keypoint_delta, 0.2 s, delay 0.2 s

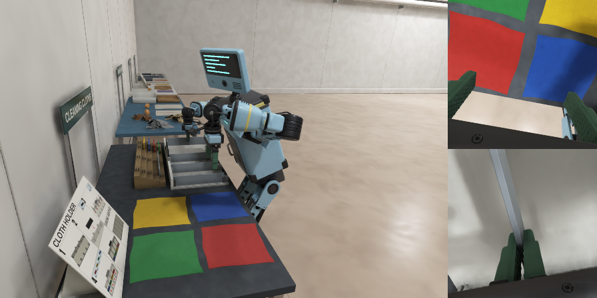R -243 644 1942, -1 100 0, 25 0 -97, 5. L -34 432 1042, 0 100 0, -24 0 97, 110. Base. Camera 743, 1 34 94, 100 -4 0

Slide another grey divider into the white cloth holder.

R498509499501500496498500506 L500500500 B500500500
